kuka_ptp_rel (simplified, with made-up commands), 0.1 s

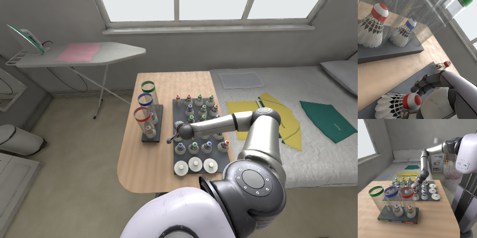R joints 66 60 76 125 19 66 -87, 420 -135 82, 0 1 -100, 100 -8 0, 30, tips 13 17 105, 20 60 105, 5 59 105, -9 34 55. Torso joints 835. Base. Head -21 57. Camera 116 -27 734, 50 -19 -84, -36 -93 0

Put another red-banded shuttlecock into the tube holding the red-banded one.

GRIP(21.9)
SET_thumb({thumb_x 0.0, thumb_y 1.3, thumb_z 0.0})
SET_index({index_x 0.0, index_y -1.0, index_z 0.0})
SET_middle({middle_x 0.0, middle_y -1.4, middle_z 0.0})
